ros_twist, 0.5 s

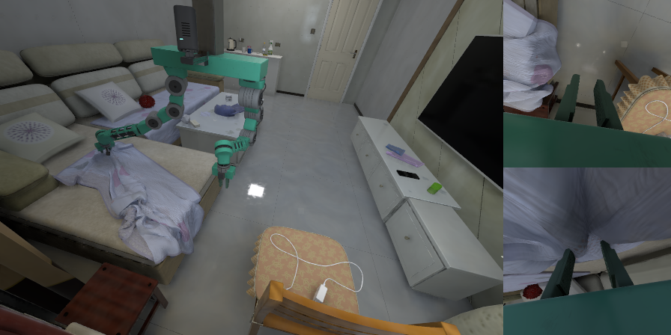R 170 -862 448, -23 -58 -78, 93 -37 0, 44. L 361 222 618, 1 0 -100, -3 100 0, 26. Base. Camera 1012 506 1334, -76 -16 -63, -28 96 9

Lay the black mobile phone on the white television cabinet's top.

right_twist: {linear: {x: 0.009, y: 0.023, z: 0.074}, angular: {x: 0.00, y: 0.00, z: 0.00}}
right_gripper: {position: 0.045}
left_twist: {linear: {x: 0.000, y: 0.000, z: 0.000}, angular: {x: 0.00, y: 0.00, z: 0.00}}
left_gripper: {position: 0.026}
cmd_vel: {linear: {x: 0.000, y: 0.000}, angular: {z: 0.000}}
